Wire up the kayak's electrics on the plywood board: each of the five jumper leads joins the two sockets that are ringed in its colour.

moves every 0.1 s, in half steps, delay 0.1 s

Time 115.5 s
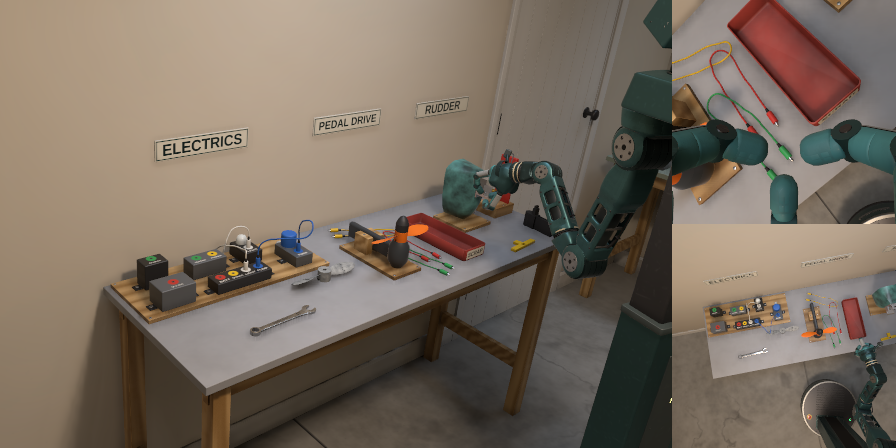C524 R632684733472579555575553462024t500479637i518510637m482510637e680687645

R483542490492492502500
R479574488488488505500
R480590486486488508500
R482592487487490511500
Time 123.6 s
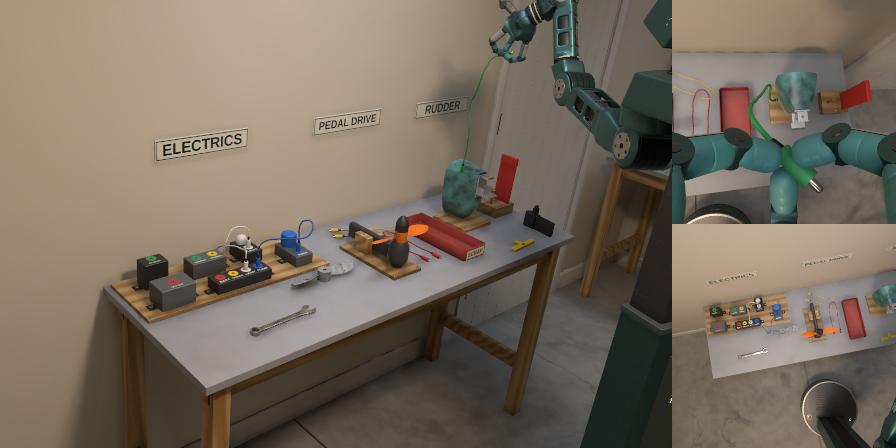C524 R636585774481582553597510520010t500489636i513507637m488507637e671592708

Rt500504497i486495490m513496490
Ri486495490m513496490
Ri486495490m513496490
R500500500500502500500i486495490m513496490 B501500501
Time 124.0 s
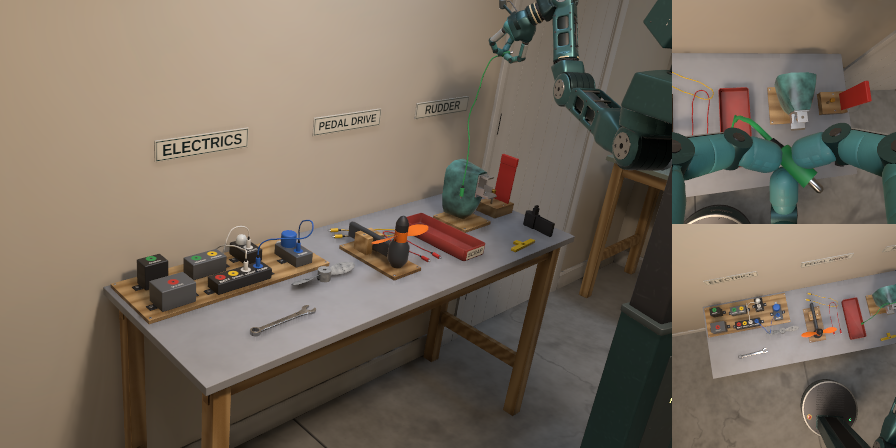C524 R636585774481582554597510520010t500489636i513507637m488507637e671592709

Ri486495490m513496490 B503500506
R500500500i487495491m513496491 B506500514
Ri486495491m513496491 B510500523
R495502501i486495491m513496491 B515500531
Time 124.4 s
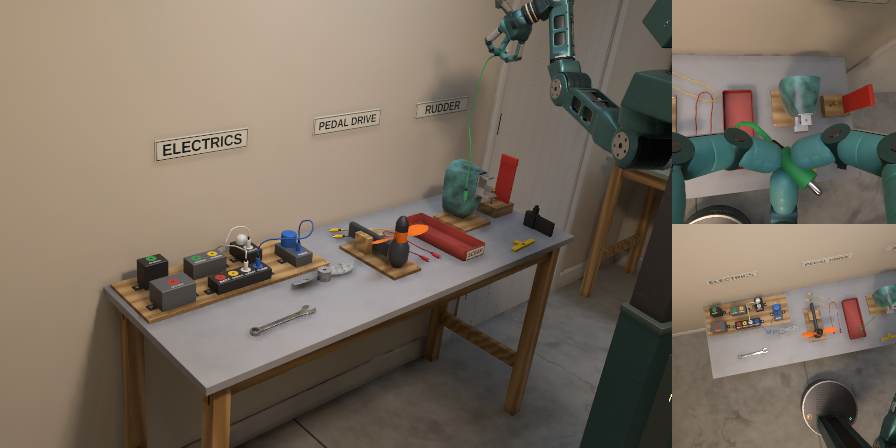C524 R631584774479582553597510522009t500489636i512507637m488507637e669593709

Ri487495491m513496491 B518501538
Ri487495491m513496491 B521501544
Ri487495491m513496491 B524501550
R498500499t500504498i487495491m513496491 B527501556
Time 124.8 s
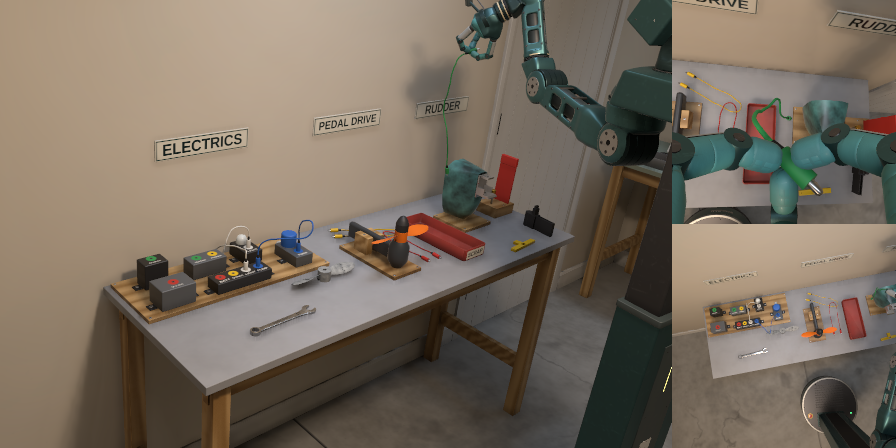C524 R606585772473582550594510533009t500489636i512507637m488507637e654593712

R497500498500498500500i487495491m514496491 B530502563
Ri487495491m514496491 B532502568
Ri487495490m514496490 B534502571
Ri487495491m514496490 B536502575
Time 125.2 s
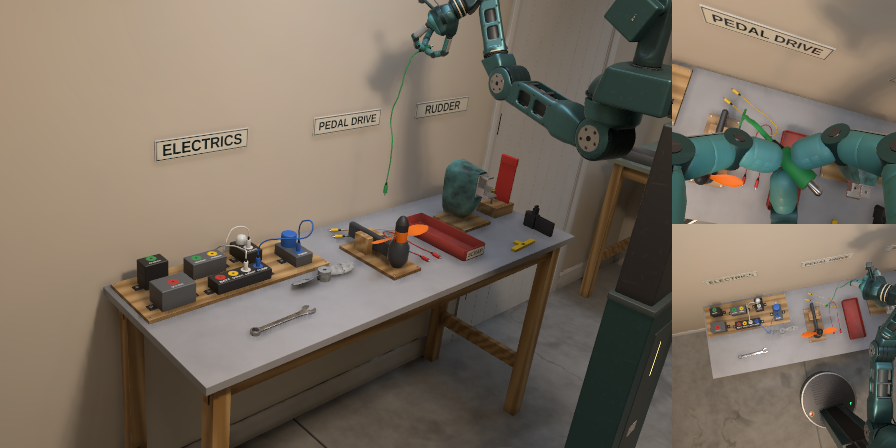C524 R569585762464582544585510552009t500490636i512507637m488507637e628593713

Ri487496491m514496490 B537503580
Ri487496491m514496490 B538503582
Ri486495491m514496490 B539503582
Ri486495491m514496490 B540503582
